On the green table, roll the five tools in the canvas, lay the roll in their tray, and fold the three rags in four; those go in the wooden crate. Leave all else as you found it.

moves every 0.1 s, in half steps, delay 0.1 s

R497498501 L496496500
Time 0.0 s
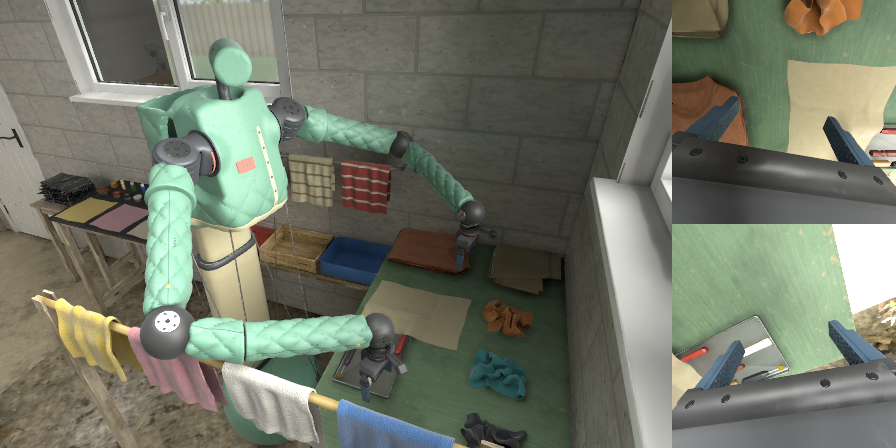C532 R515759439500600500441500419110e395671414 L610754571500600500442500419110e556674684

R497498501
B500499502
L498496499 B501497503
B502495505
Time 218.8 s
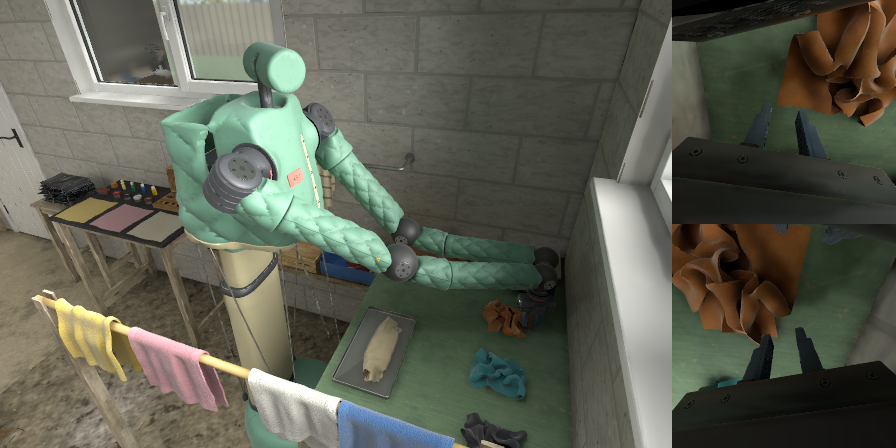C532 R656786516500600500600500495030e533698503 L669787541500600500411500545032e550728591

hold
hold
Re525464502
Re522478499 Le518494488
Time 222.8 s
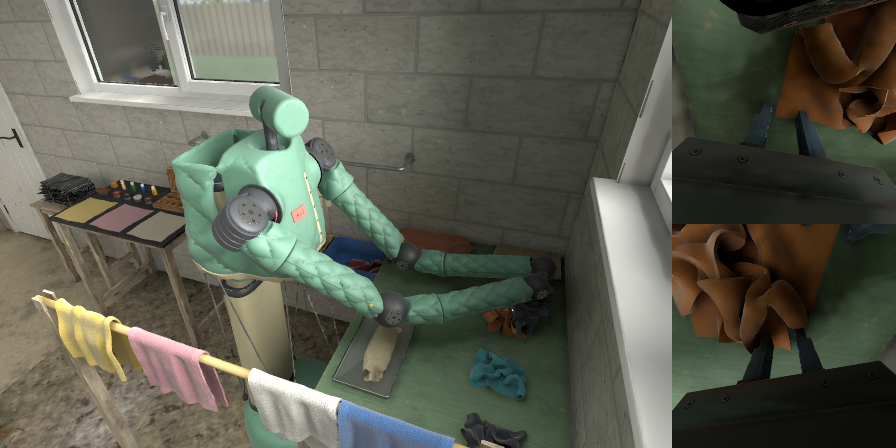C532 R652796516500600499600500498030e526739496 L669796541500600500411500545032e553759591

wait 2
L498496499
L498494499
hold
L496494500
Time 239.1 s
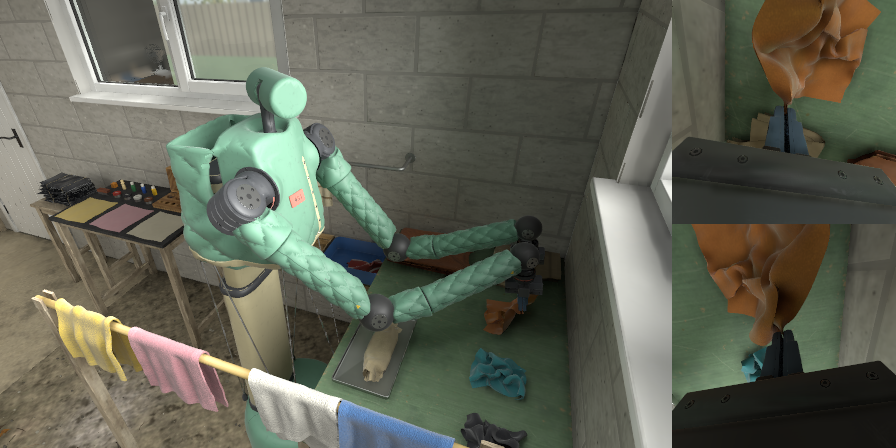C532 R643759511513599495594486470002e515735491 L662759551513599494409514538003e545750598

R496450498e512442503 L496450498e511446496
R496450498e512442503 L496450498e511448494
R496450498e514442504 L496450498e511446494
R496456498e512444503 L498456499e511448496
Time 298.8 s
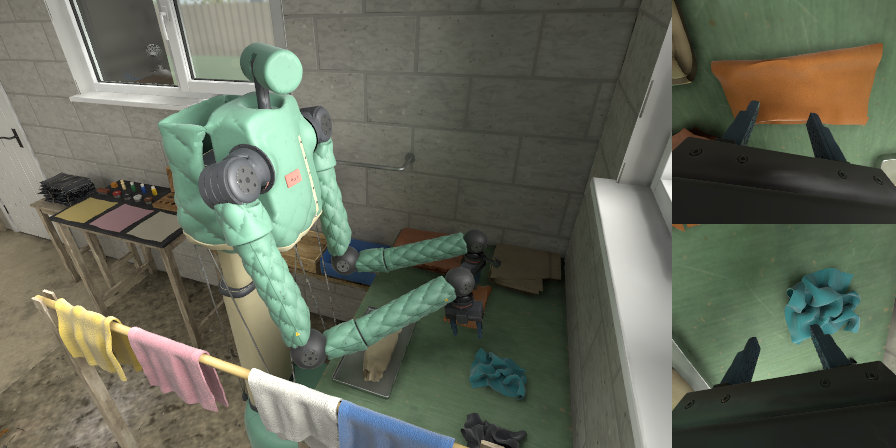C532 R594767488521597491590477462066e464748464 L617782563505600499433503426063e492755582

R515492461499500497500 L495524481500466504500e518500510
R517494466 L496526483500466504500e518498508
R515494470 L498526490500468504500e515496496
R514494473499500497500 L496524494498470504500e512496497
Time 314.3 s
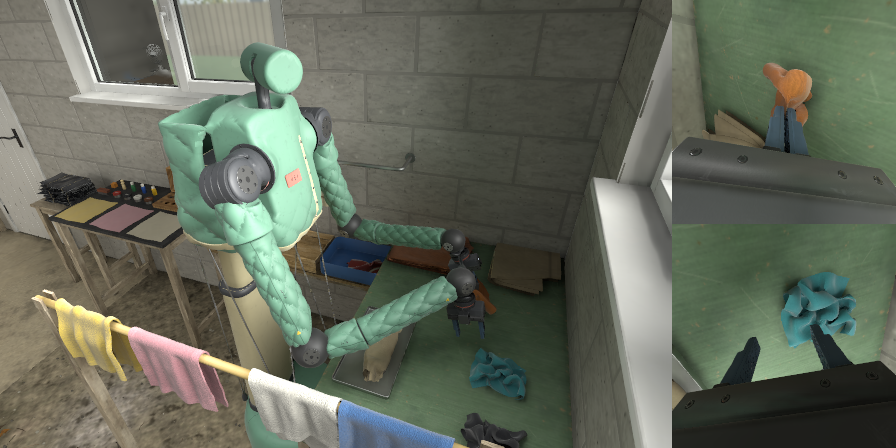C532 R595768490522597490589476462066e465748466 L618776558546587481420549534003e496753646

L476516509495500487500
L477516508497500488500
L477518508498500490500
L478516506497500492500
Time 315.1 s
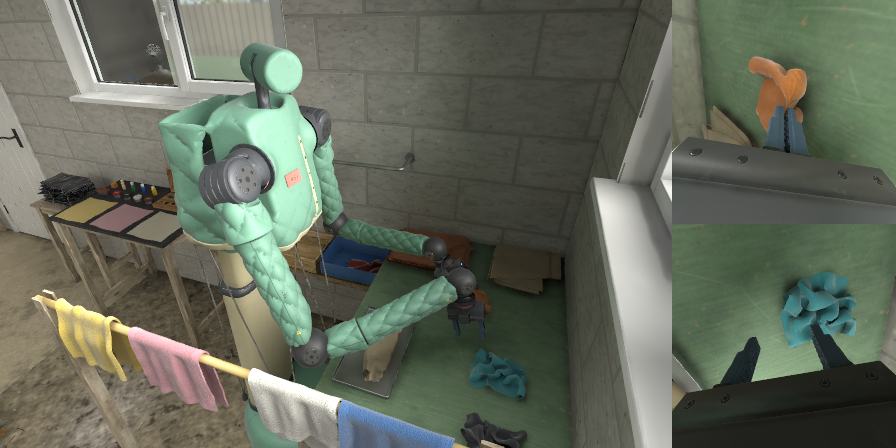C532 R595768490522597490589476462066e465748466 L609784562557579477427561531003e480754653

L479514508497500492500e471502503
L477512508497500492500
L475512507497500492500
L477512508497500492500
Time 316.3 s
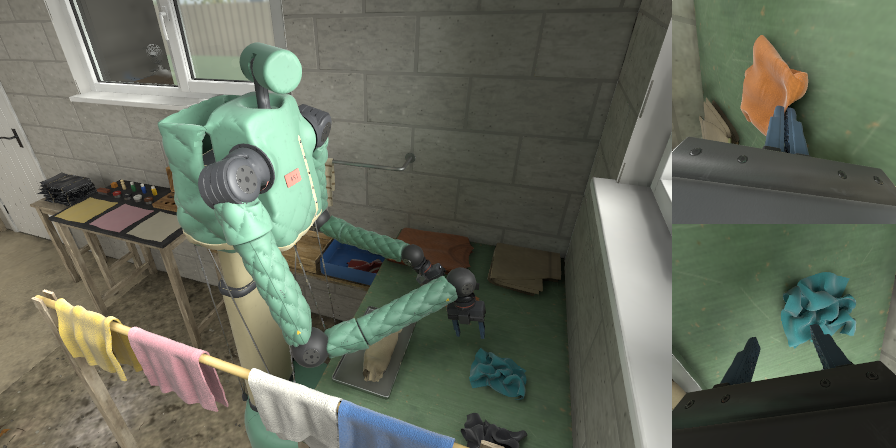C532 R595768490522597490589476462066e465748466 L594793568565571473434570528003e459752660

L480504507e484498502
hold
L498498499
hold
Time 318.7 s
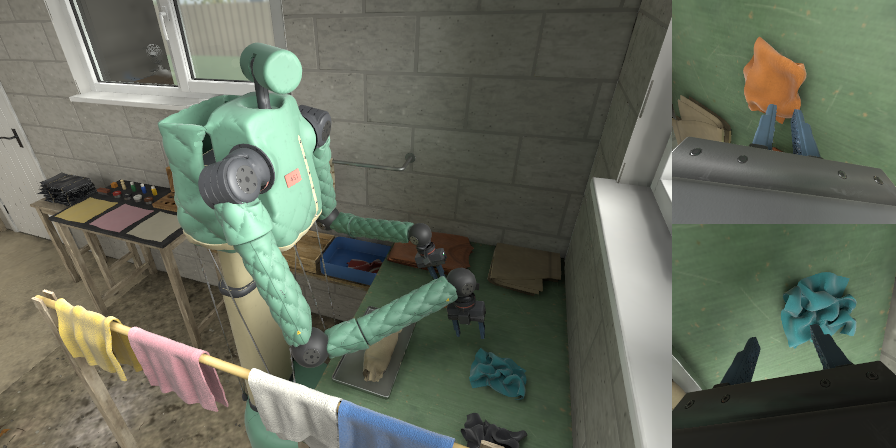C532 R595768490522597490589476462066e465748466 L589773569534593486414537536021e478752658

L536468467513500530500e611508430
L538470466512500529500
L524480475507500518500
hold
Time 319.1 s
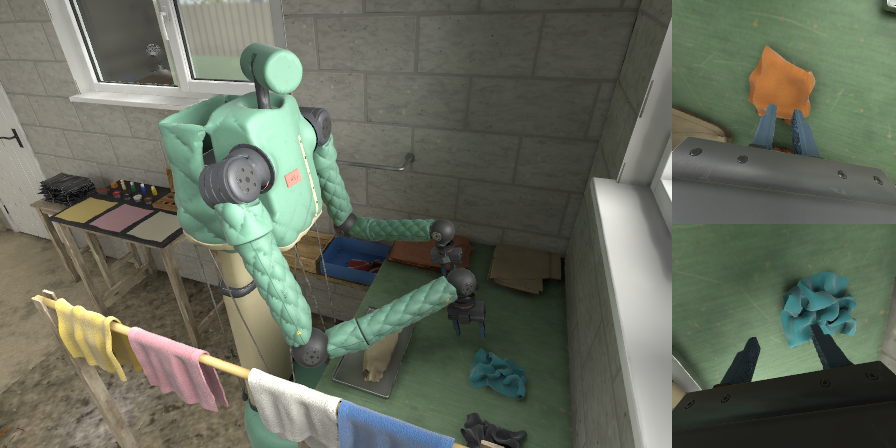C532 R596769490522597490589476462066e465748466 L597769563517598493409518538021e496753646

L496496500
hold
hold
L499498497500500500500
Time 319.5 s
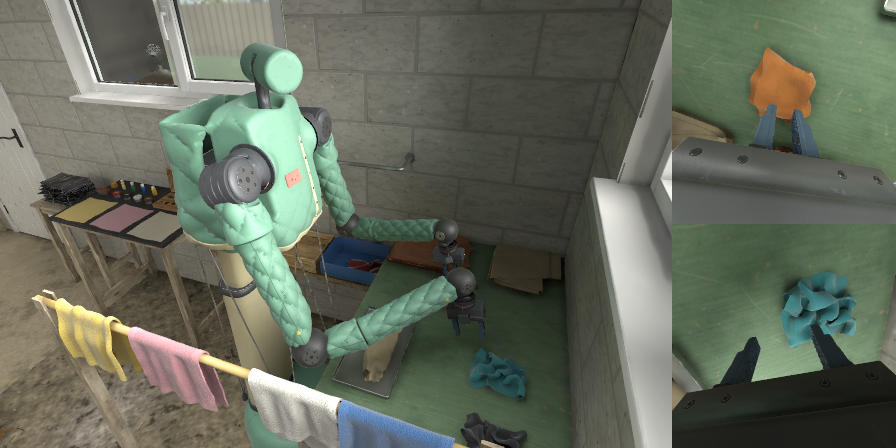C532 R595768490522597490589476462066e465748466 L596768563516598494409518538021e496753646

L502500496
hold
hold
L498498499
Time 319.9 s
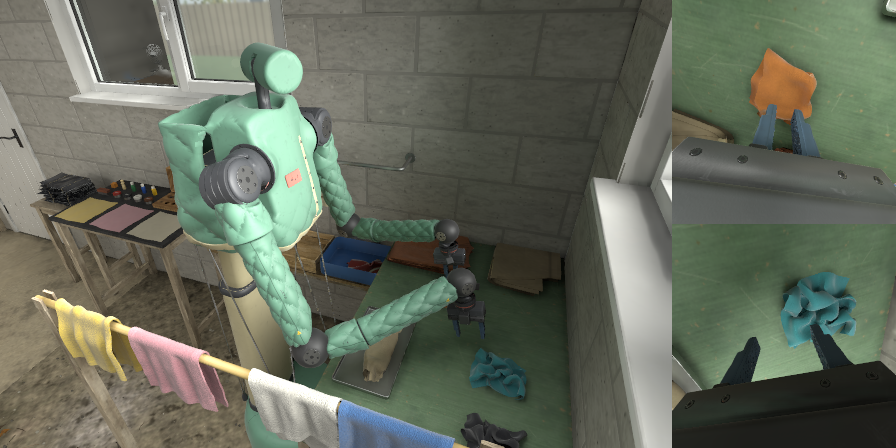C532 R596769490522597490589476462066e465748466 L597769563516598494409517538021e497753645

hold
hold
R494498484500500500495 L514498471500500500494
R491498470 L533498443
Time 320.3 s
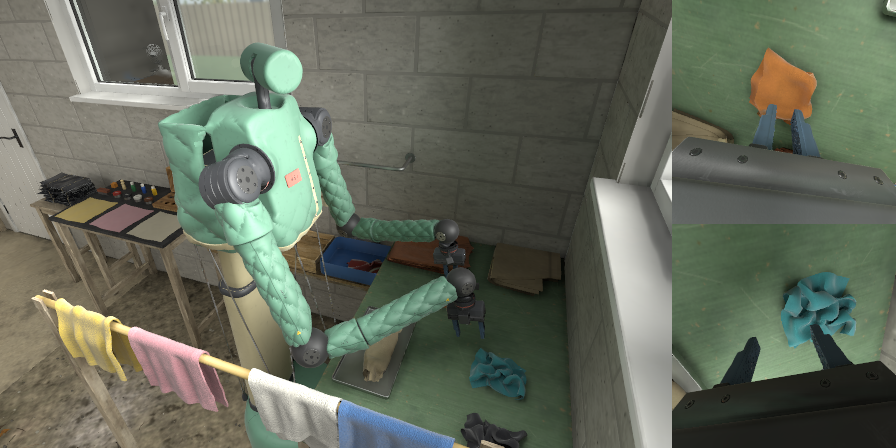C532 R595768490522597490589476462066e465748466 L597769563516598494409517538021e497753645

R489500460501500503500 L543498425500500500495
R490502463 L541500426e551498428
R490502467501500503495 L539500430500500500497e546496428
R489500469501500503500 L538500432
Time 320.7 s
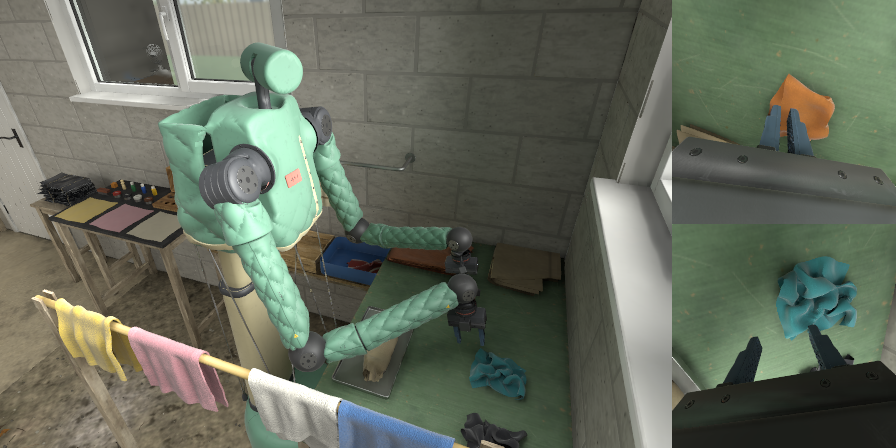C532 R594769482520597491590478462056e463747461 L607770546516599494409517538005e508753630

R491500470501500503495 L536502433501500498497
R493504471501500503500 L534504432
R495506472501500503495 L536504431
R496506474e503498497 L536506433498500499500
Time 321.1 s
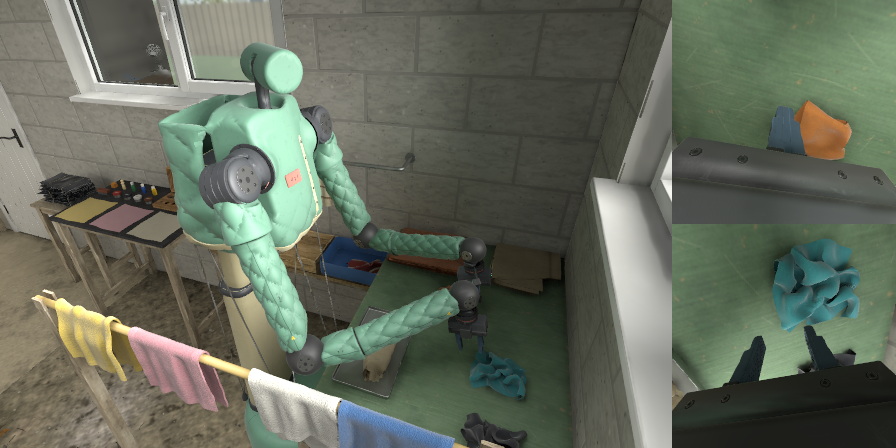C532 R592771476518598492590480462046e461747458 L615771532516599494409517538000e517751618

R495506476502500501495 L534506432
R496508479501500503500 L532506435
R499506478501500503495 L530506435
R500506480501500503500 L530508435e534480430
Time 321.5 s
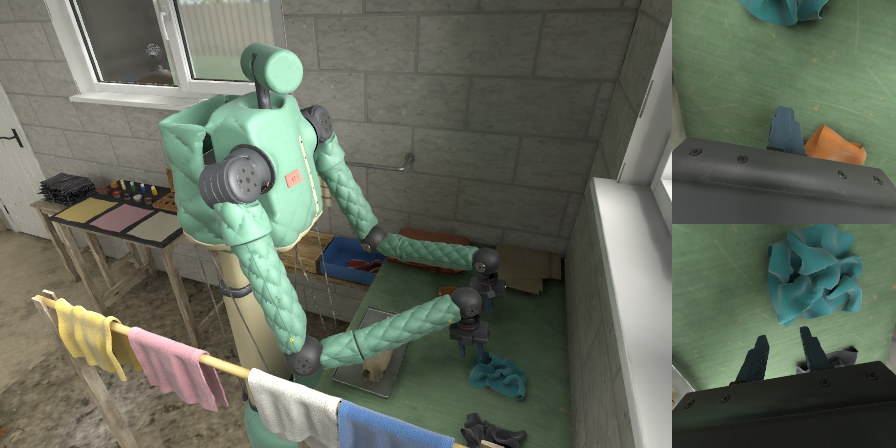C532 R592772472517598492591481462036e461747458 L621773520516599494409517538000e522748610

R499508482501500503495 L530508430500500500500
R500512485503500503500 L531510428
R502516486502500505495 L530514426500500500500
R502518486 L531518422501500503500
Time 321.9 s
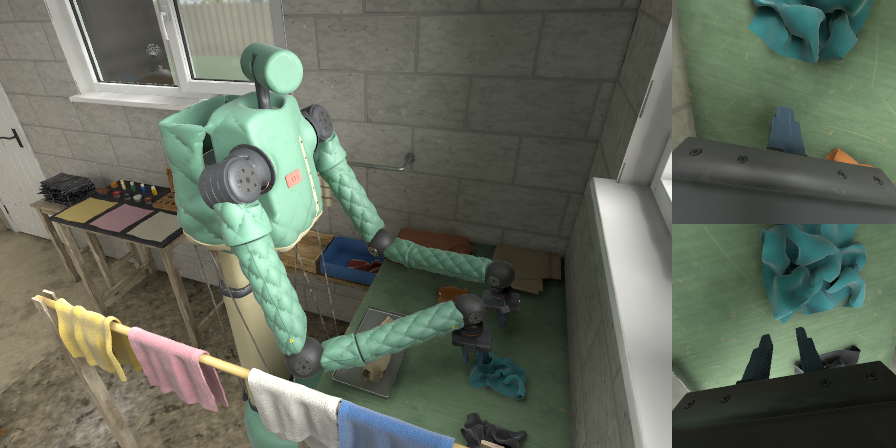C532 R593776467514599494591485462026e462746456 L629776503515599494409517538000e530743593

R504520486500500504495 L531518422
R504524486502500505500 L529520428
R507522490503500503495 L524522434500500500500
R504522491501500503500 L520522443
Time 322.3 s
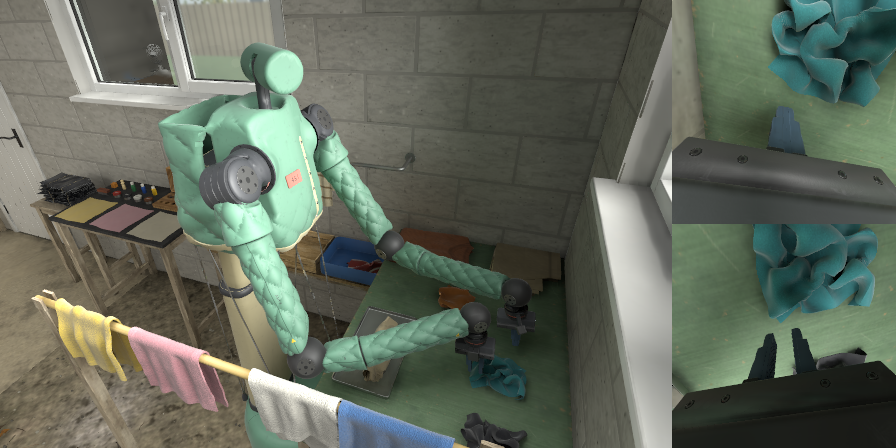C532 R594780465511599495592488462016e463745455 L635781489514599495409515538000e535738582

R503522493501500503495 L514524458499500502500
R502524496502500505500 L508524471
R503524499500500504497 L504524485
R502524501501500503500 L502522494500500500500
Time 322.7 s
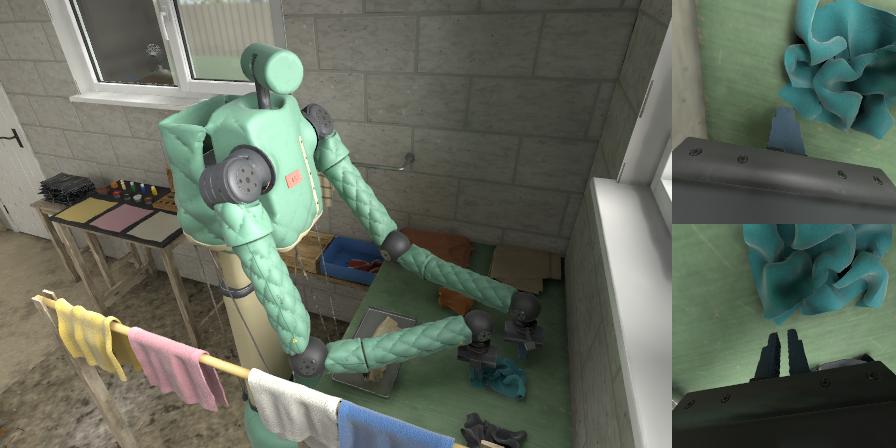C532 R595786463508600497592491461007e464745455 L638787480513599495409514538000e539732573

R499526502501500503497 L500526500501500503500
R499526502 L498526499501500503500
R500528500 L498528499501500503500
R500528500 L498528499
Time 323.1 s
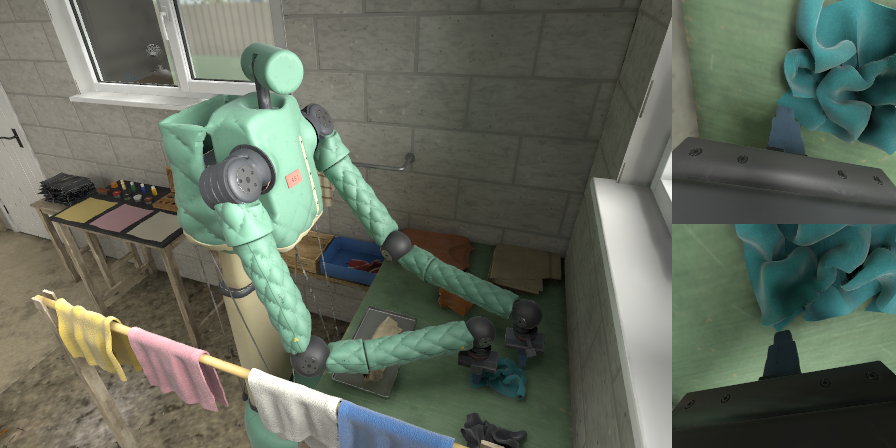C532 R595793463506600497592493461000e465745456 L638794479511599496408512539000e540730570

R499528502501500503500 L499528502499500502500
R498526504 L498526504501500503500
R498516504 L499514502
hold
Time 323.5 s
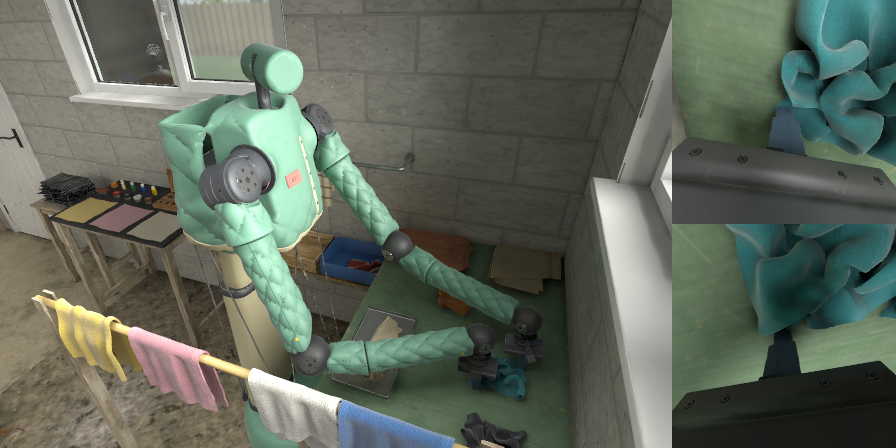C532 R595798463505600498592494461000e466745457 L638798479510599496408510539000e541729568

hold
hold
R486500498
R471500496
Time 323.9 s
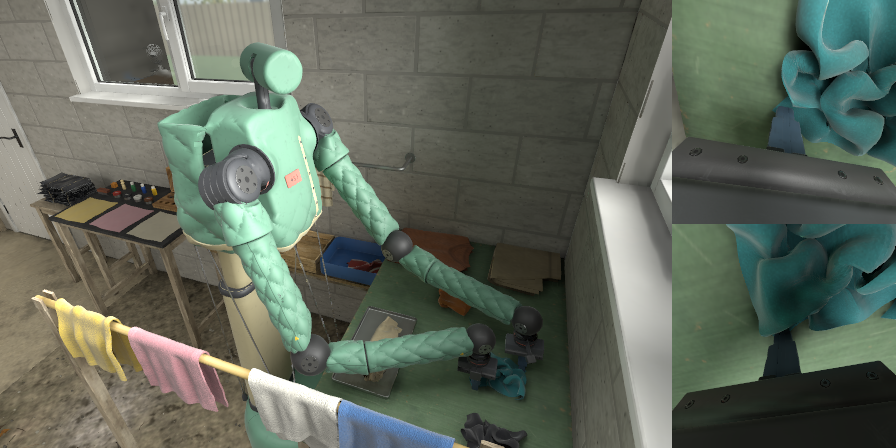C532 R595798463505600498592494461000e466745457 L638798479510599496408510539000e541729568

R462500497
R462500497
R462500497e478508501
R462500497
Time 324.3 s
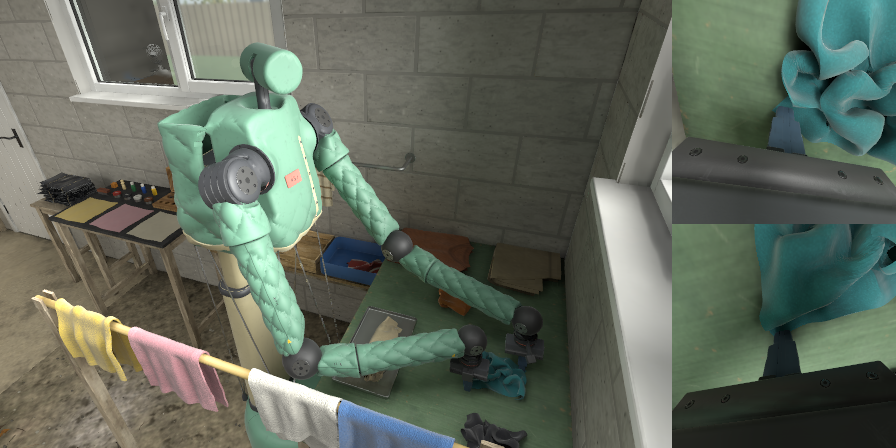C532 R587798462505600498592494461000e458747456 L638798479510599496408510539000e541729568

R462500497
R463500495
R463500495
R462500497
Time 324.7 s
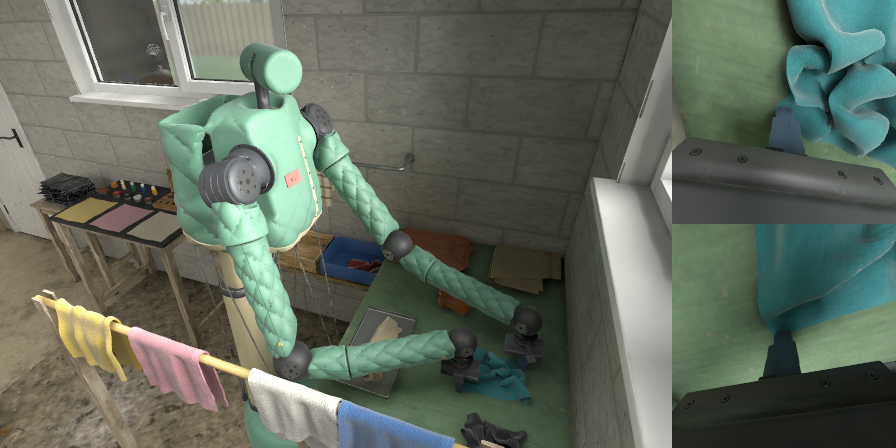C532 R580798461505600498592494461000e451748454 L638798479509599496408510539000e541729568

R462500497
R462500497
R462500497
R462500497
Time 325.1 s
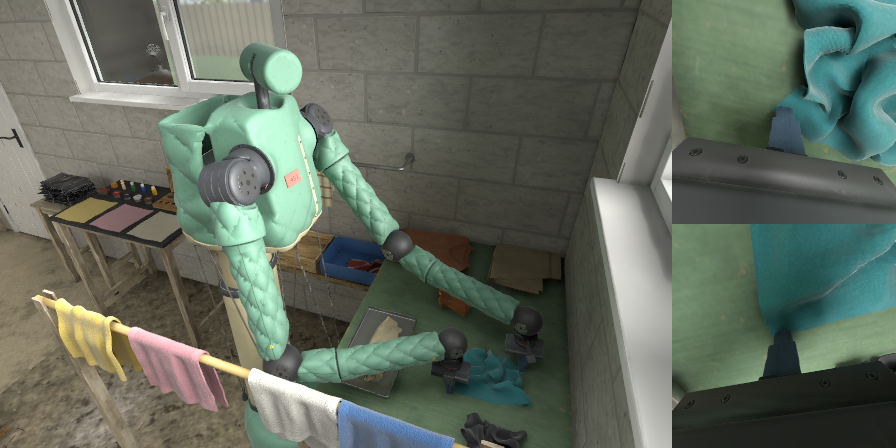C532 R573798460505600498592494461000e445749453 L638798479509599497408510539000e541729568

R462500497
R462500497
R462500497
R464500498
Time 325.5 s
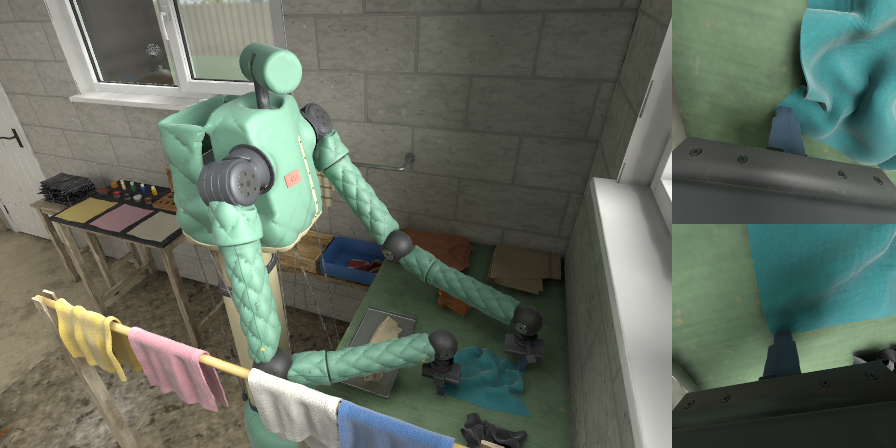C532 R565798459505600498592494461000e436750451 L638798479509599497408510539000e541729568

R477500499
hold
hold
hold
R499490502499500502540 L498492506499500497540
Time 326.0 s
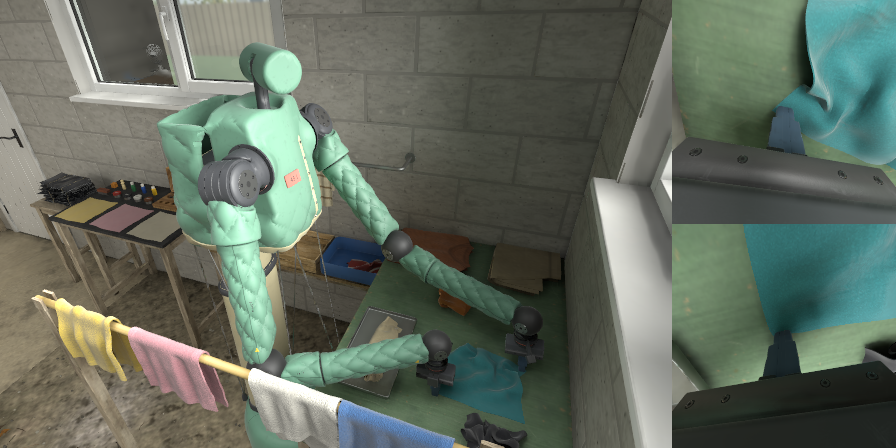C532 R562798458505600498592494461000e434750450 L638798479509599496408510539000e541729568

R499480502500500500540 L497476507499500497540
R498472504500500500540 L499464508499500497540
R498470506500500500540 L496456509499500497540
R499470506498500499523e515500504 L487456516499500497523
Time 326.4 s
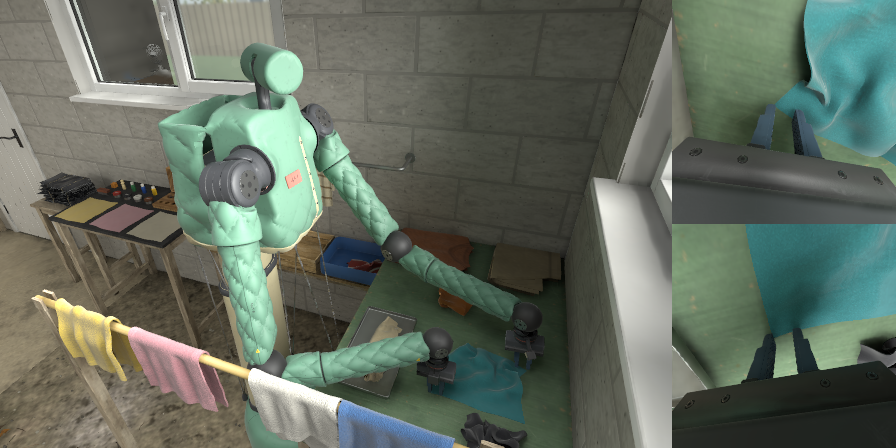C532 R563794458505600498592495461042e434750449 L638792480511599496409512539042e540731571

R500470504 L478456521
R502472505 L465456531498500499500e479522519
R503472503 L455456535
R502474505501500498500 L443462541
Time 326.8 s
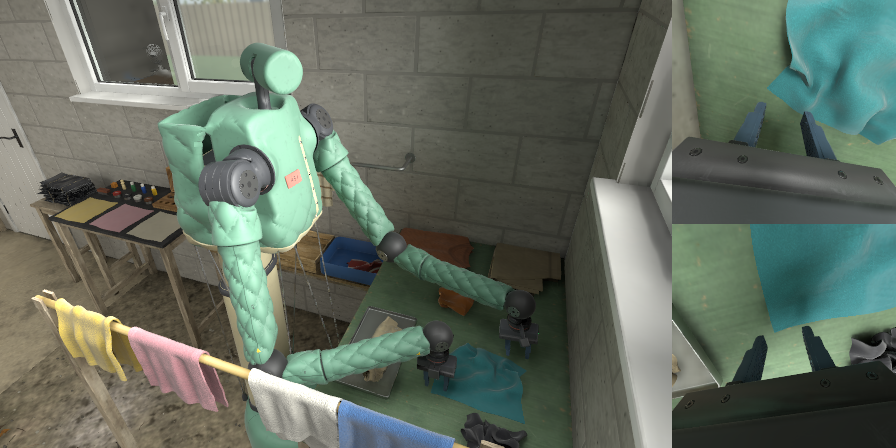C532 R563789459505600497592494461047e435750450 L633784485512599495409513539046e537735575

R502476505 L438464543501500498500
R502480505 L434472543
R502484505498500499500 L435480540
R500490504 L439490537
